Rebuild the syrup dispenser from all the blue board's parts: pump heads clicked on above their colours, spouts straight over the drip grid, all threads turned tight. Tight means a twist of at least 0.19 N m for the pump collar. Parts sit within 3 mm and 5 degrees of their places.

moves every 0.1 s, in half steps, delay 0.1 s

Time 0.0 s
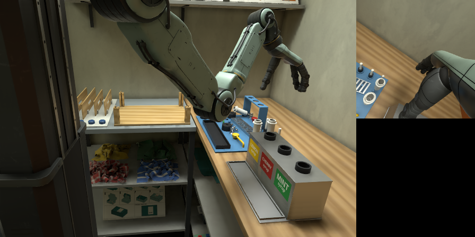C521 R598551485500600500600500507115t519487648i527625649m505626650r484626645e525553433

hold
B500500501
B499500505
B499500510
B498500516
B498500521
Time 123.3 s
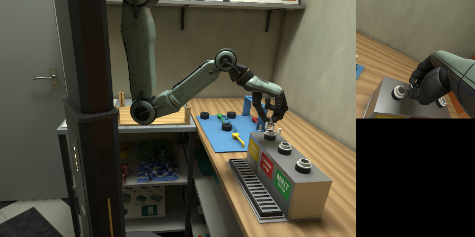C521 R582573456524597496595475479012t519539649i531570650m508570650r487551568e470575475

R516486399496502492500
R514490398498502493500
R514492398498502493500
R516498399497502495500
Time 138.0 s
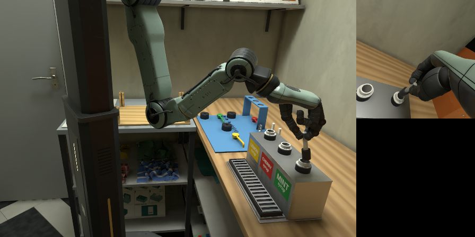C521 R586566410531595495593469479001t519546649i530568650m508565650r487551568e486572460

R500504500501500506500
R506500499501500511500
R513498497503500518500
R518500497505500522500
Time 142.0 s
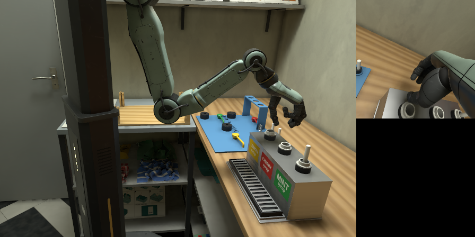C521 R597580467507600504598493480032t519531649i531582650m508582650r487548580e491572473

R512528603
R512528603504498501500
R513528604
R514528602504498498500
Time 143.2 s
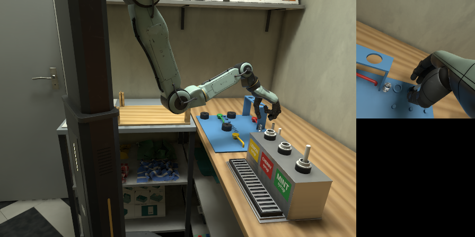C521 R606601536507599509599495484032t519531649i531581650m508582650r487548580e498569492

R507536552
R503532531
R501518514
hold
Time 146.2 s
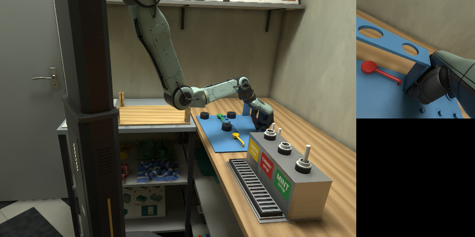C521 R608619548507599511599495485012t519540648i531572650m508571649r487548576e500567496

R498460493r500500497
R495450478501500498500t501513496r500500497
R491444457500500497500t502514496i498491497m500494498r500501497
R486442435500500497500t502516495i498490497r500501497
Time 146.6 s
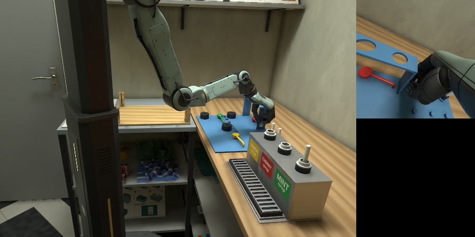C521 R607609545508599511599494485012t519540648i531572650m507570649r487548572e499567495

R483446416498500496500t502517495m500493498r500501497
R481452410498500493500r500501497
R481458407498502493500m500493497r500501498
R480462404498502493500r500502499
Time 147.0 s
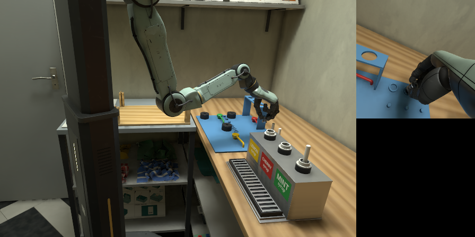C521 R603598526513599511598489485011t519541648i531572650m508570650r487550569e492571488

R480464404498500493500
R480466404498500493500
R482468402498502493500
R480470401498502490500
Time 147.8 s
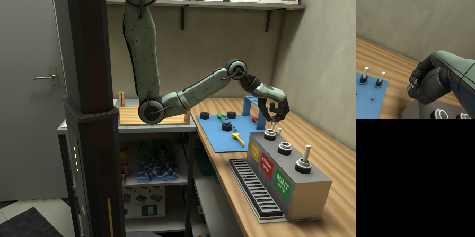C521 R595583483525596508596476484011t519541648i531572650m508570650r487551568e475574476

R481476400499502492500i498489496r500500499
R480478401498502493500
R480480401498502493500
R480484401498502493500
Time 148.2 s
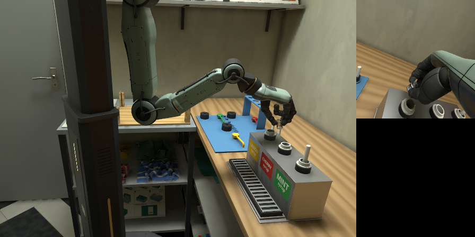C521 R591577460532594507594470483011t519540648i531571650m508570649r487551567e471575475

R480488404497502495500
R483492414497502495500
R487500430
R491508451
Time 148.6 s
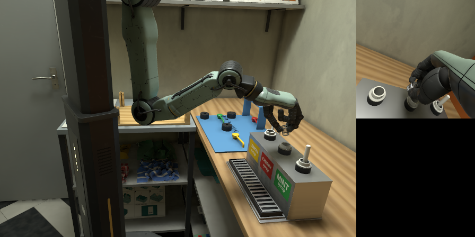C521 R587575440537593506592465483011t519540648i531571650m508570649r487551567e471575473

R494510472498500499500
R497506487
hold
hold
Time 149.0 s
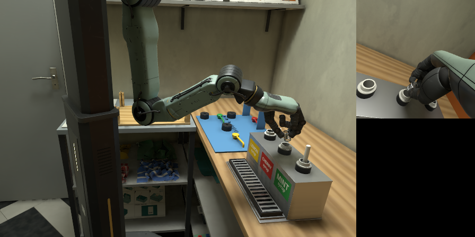C521 R586576435537593506592464483011t519540648i531571650m508570649r487551567e472574472

hold
R500512503495504503500
R501522506492504506500
R499518504496502505500
R499510502500500503500
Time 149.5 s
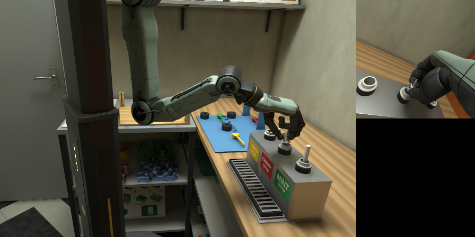C521 R586579435535594502592466483011t519540648i531571650m508570649r487551567e471575473

R497504500502500504500
R498500499501500506500
R500500500501500506500
R499500502501500506500
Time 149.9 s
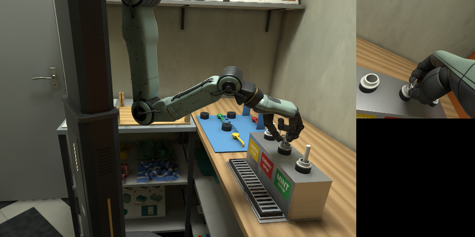C521 R585580435532595502593469482011t519540648i531571650m508570649r487551567e472575473

R502500501501500508500
R503500500502500510500t503517494i497489496
R506500499503500513500
R506500499503500515500
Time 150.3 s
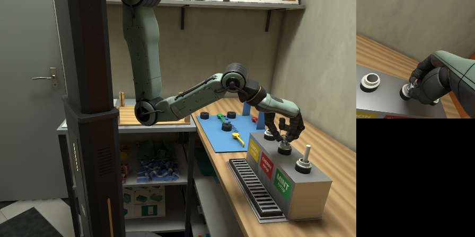C521 R586580435526596503595475482011t519540648i531571650m508570649r487551567e475574471

R506500499503500515500
R506500499503500513500
R507500498503500513500
R506502499503500515500
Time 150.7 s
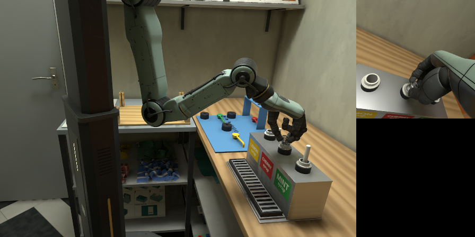C521 R587581435516599505597485481011t519540648i531572650m508570649r487551567e482573468

R507504498503500515500
R508506499503500513500
hold
R500500500500500503500
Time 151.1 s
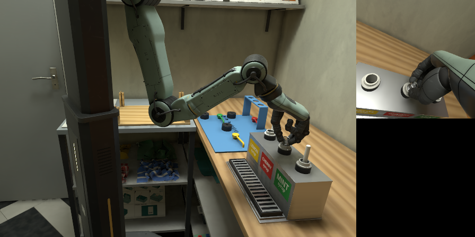C521 R588582435505600508598496481011t519540648i531572650m508570649r487551567e489572465

hold
hold
Rt502513496i498491497m500496498
R501502498t501504499i499497499m500498499
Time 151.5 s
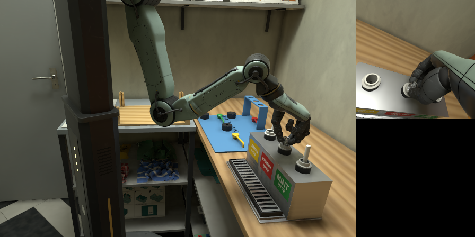C521 R588582435504600508598497481011t519540648i531572650m508570649r487551567e490571464

R500504500t500499500i500501500m500501500
hold
R500502500i500501500m500501500
Rt500499500i500501500m500501500
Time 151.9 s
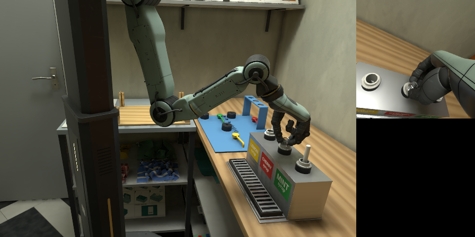C521 R588583435504600508598497481015t519538648i531573650m508571650r487551567e489572464

R500500500t500497500i500503500m500503500
R500496503t500493500i500507500m500509500r500499504
R504484514t500493500m500509500r500499506
R512474530t500496500m500506500r500499506
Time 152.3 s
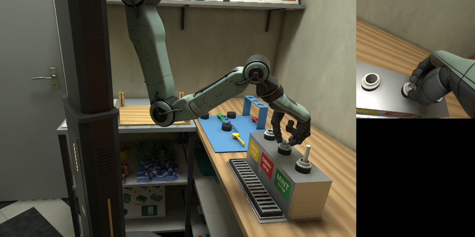C521 R588582435504600508598497481021t519536648i531577650m508575649r487551568e489572464

R521482556498500499500i500501499r500499507
R531496582r500499506
R534504595497500500500i500499500r500498505
R535508596496500499500r500499503
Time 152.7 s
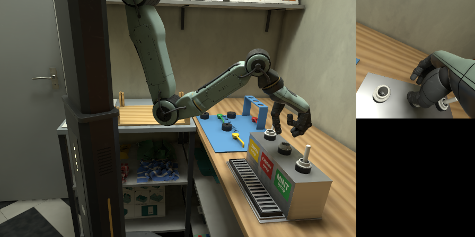C521 R592579447505600507598497481030t519531648i531580650m508581650r487549577e492571467

R535512596
R535514596498500499500
R535516593496500499500
R535518593496500499500
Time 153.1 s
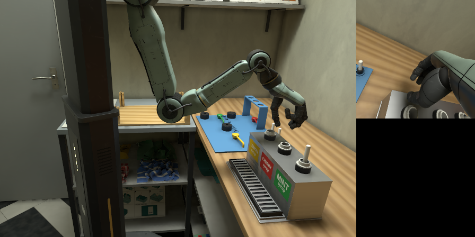C521 R600582468505600504598496481030t519531648i531580650m508581650r487548579e494571473

R534520595497500497500
R532522593497500497500
R533526592
R533530589498500499500
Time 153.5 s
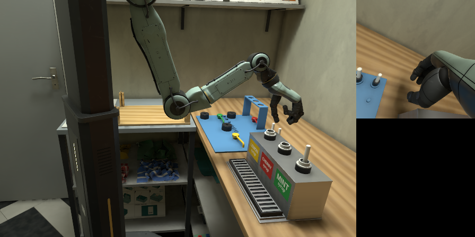C521 R608586489505600500598495480030t519531648i531580650m508581650r487548580e498570480

R529532578
R524534566498500499500
R516534544
R509532523
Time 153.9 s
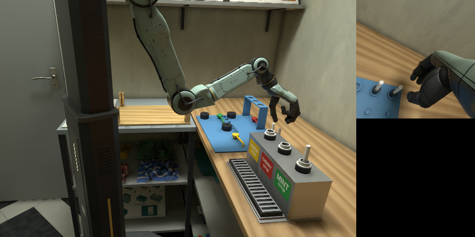C521 R614593506505600498598495480030t519531648i531580650m508581650r487548580e503567486

R504518508
hold
R498500499
hold
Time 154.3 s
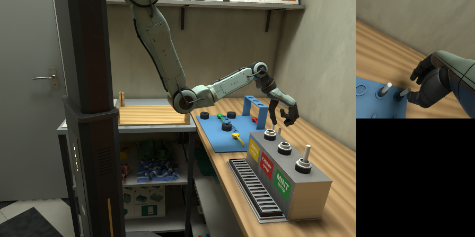C521 R616598510506600498598494480030t519531648i531580650m508581650r487548580e503567487

R500502500t501501500i500498500m500499500
R498516499t501504500i500497500m500496500
R497530497t501506499i500497499m500498499r500500499
R497532497t500500501i500498500m501500500r500500501
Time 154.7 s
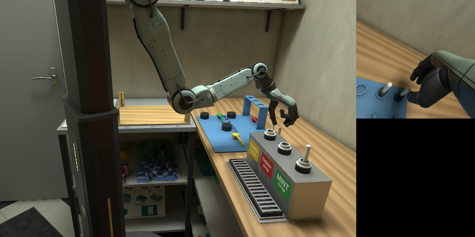C521 R615599510506600499598494480027t519532648i531578650m508579650r487548580e503568487

R498528499500500497500t500501500m500499500
R500522500t500506499i499497500m500497500r500500499
R499516502t500501500i499500500m500500501r500500499
R499508502t500502500i500499500m501500500
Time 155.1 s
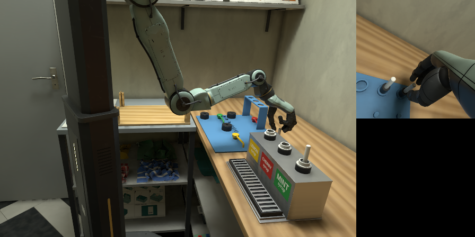C521 R615605509507600498598493480022t520536648i531576650m508577649r487548580e501568486

Rt500497501i501502500m500500501r500500501
Rm500499500
Ri500501500
Rt500502500i500498500m500498500
Rt500505500i500495500m500495500
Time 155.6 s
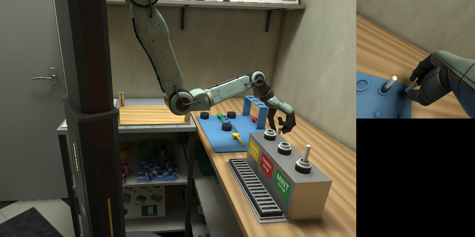C521 R615607509507600498598493480022t520536649i531577650m508577650r487548580e500569486

Rm500495500
Rt500505500i500495500m500495500
Rt500505500i500495500m500495500
Ri500495500m500495500
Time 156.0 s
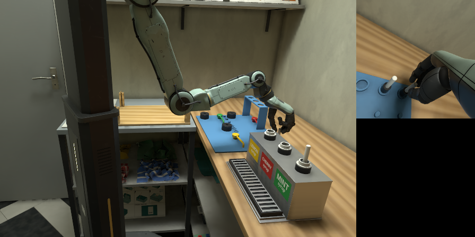C521 R615607509507600498598493480013t520540649i531572650m508572650r487548580e500569486

Rt499504500i500495500m500494500
Rt499505500i500495500m500494500
Rt499500500m500499500
Rt501504498i499498499m500499498r500500499
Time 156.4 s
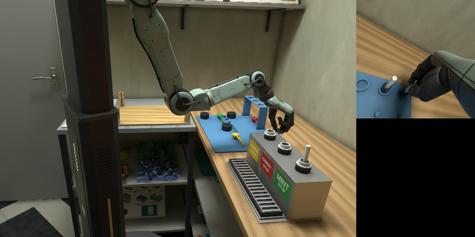C521 R615606509507600498598493480003t519544649i531567650m508566651r487548580e500569486

Rt501508496i499497498m499497497r500500497
Rt502512496m499495497r500500496
R500498500t501507498m500497499
R500484500i499497499r500500496
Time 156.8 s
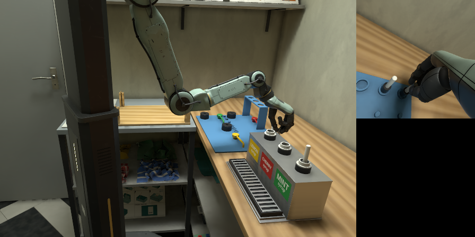C521 R615607509507600498598493480001t520546648i531566650m508565649r487549577e500569486

R500466497i498496499
R496446489r500500497
R489434478498500499500i499495498r500501497
R482426459498500496500
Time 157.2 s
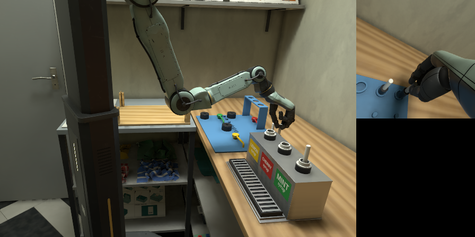C521 R615600508507600499598493480001t520546648i531567650m508565649r487549573e501568486

R471424440499500494500t501507498r500501497
R466428425498500493500t501508498i498495498m500497499r500501497
R463436418498500493500
R460446413498500493500i498494498r500501498
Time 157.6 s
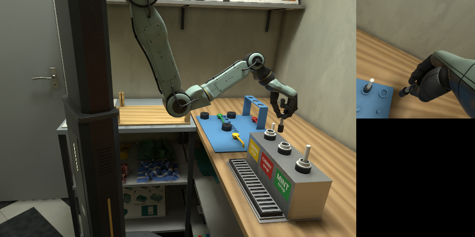C521 R609583496512599498597488481000t520546648i531566650m508565649r487550570e497570482

R460450410496500492500r500502499
R458454409496500492500t501508497
R457458408499498492500
R458462406499500492500
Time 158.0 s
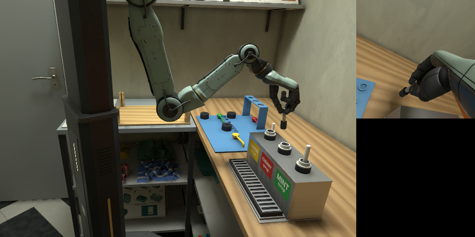C521 R601572477519598496596481481000t520546648i531567650m508565649r487552568e490572477

R456466405496500492500
R456470405496500492500
R456476405498500493500
R460482410498500493500
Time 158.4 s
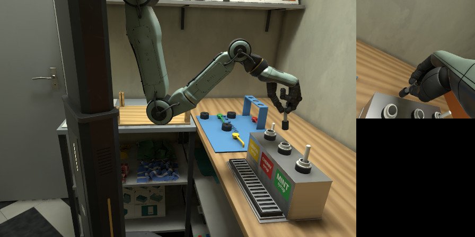C521 R591564456526596495595474482000t520546648i531567650m508565649r487552568e484573472

R465490420
R476502441498502499500
R484512463498502499500
R491512482
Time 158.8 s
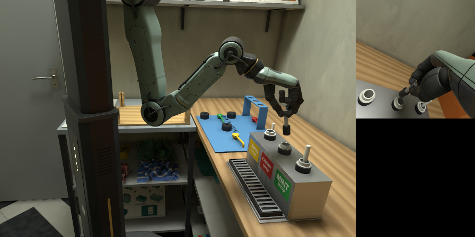C521 R584561438530595495594470483000t520546648i531567650m508565649r487552568e480574469

hold
Rt500506498i499494498m500499499
Rt500504499i499495498
Ri499494498m500501500
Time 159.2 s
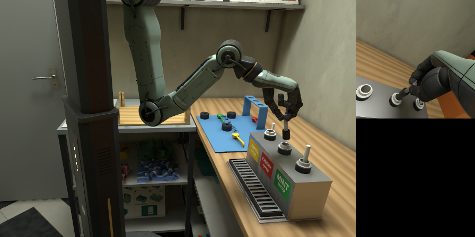C521 R583563436530595494594470482000t520547648i531567650m508563649r487552568e479574470

R500502500r500499500
R500514500501500496500t500505499
R500526500501498493500i499496499m500499500
R498524499t501506498m500498499
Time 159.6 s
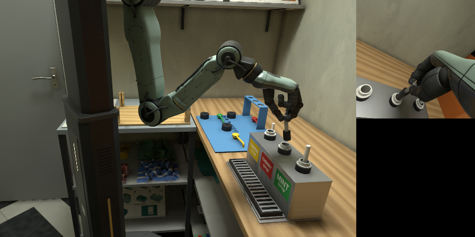C521 R583564436531595495593469482000t519547648i531567650m508564649r487551568e477574470

R497518500501500498500
R499510502502500501500
R500502500502500504500
R504498498501500508500
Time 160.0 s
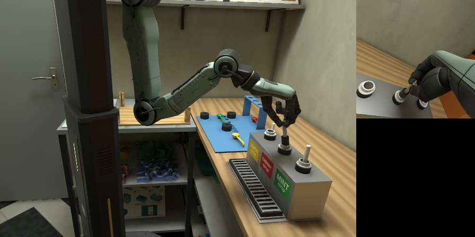C521 R582568436532595496593467483000t520547648i532567650m508564649r487551568e474574472

R510498498503500513500
R513498497503500515500
R515498497503500518500
R518502497504500521500
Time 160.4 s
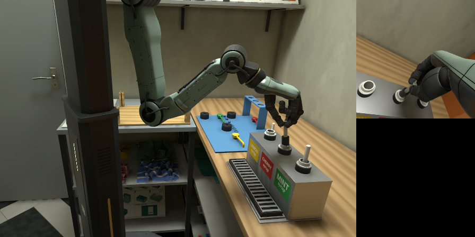C521 R584568436524597497595476482000t520547648i532567650m508564649r487551568e481574469

R519508495504500521500
R514518499501500514500
R506526499501500506500
R500526500
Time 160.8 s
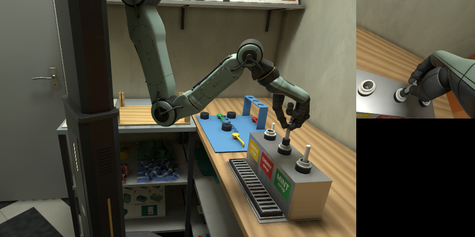C521 R587570435510599499598490482000t520547648i532567650m508564649r487551568e491571464

R500522500
R500512500
R500504500
hold
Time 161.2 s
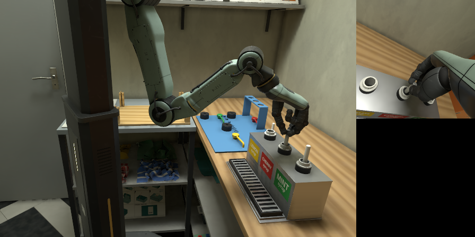C521 R587575435510600500598490482000t520547648i532567650m508564649r487551568e488572466

hold
Rt500505499
R500502500t500501500i499499499m500502500r500499503
Rt500494501i500505500m500508501r500497507
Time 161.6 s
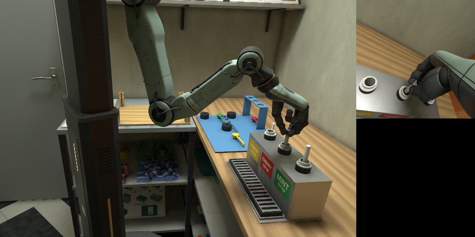C521 R587575435510599500598490482000t520547648i532567650m508564649r487551568e488572466

R500502500t500489500i500510500m500512501r500497509
Rt500489501m500512502r500498508
Ri499506500m500508501r500500506
R500498500m500502500
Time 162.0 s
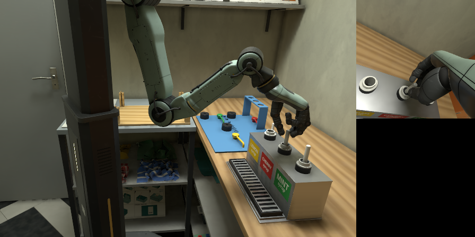C521 R587576435510599500598490482018t520538648i531575650m508575650r487548577e488572466

R500496500i499500500
R500496500
R500494500
R502476504
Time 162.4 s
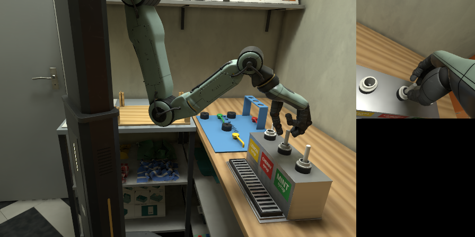C521 R587575435510599500598490482023t520535649i530577650m508577650r487548580e488572466

R504462514
R513478544
R522506577
R528522595500500503500
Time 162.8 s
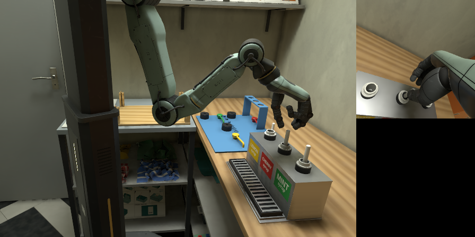C521 R589570439510599500598490482023t520535649i530577650m508577650r487548580e491571466

R530528599
R530530599
R528530598500498500500
R528532595
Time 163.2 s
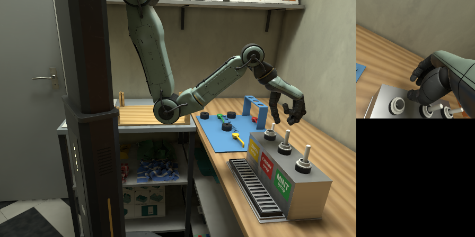C521 R594575458508600499598492482023t520535649i530577650m508577650r487548580e491572472

R530532597
R530532599
R528532598502498501500
R528534595
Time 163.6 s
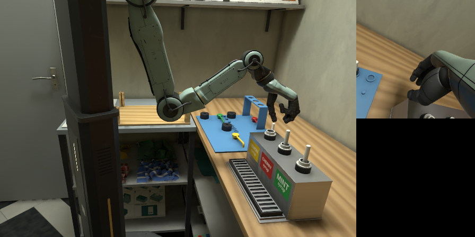C521 R601583483508600499598492482023t520535649i530577650m508577650r487548580e492571478

R528534595500500500500
R530532597500500500500
R528532595
R526530588
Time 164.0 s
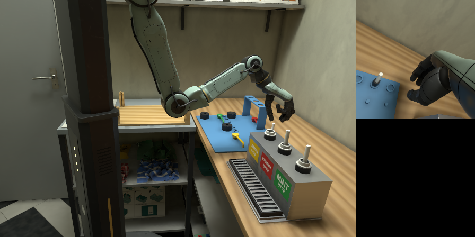C521 R608591505507600498598493482023t520535649i530577650m508577650r487548580e498570484

R523528576500498500500
R517522558
R513514541
R506506521
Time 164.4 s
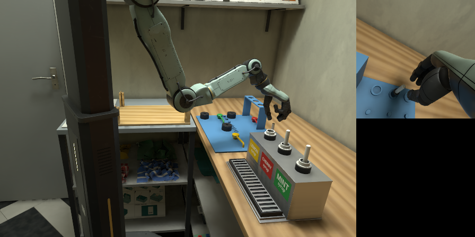C521 R612596520506600498598494483023t520535649i530577650m508577650r487548580e503567491

hold
hold
hold
R500516500502500501500
